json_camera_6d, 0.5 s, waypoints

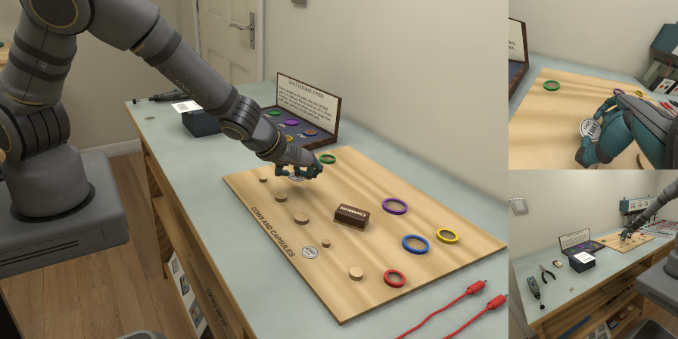R 92 16 809, 6 58 81, 99 7 -12, 20, tips 14 16 91, 14 61 92, 5 37 57. Base. Camera 456, 0 -87 -50
{"arm": {"position": [0.092, 0.016, 0.809], "rotation": [0.128, -0.813, 0.568, 0.990, 0.072, -0.120], "gripper": 0.020, "thumb": [0.014, 0.016, 0.091], "index": [0.014, 0.061, 0.092], "middle": [0.005, 0.037, 0.057]}, "base": [0.000, 0.000, 0.000]}

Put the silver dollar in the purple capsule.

{"arm": {"position": [0.103, -0.097, 0.997], "rotation": [0.161, -0.812, 0.561, 0.984, 0.088, -0.154], "gripper": 0.016, "thumb": [0.014, 0.018, 0.090], "index": [0.015, 0.057, 0.090], "middle": [0.005, 0.037, 0.057]}, "base": [0.000, 0.000, 0.000]}
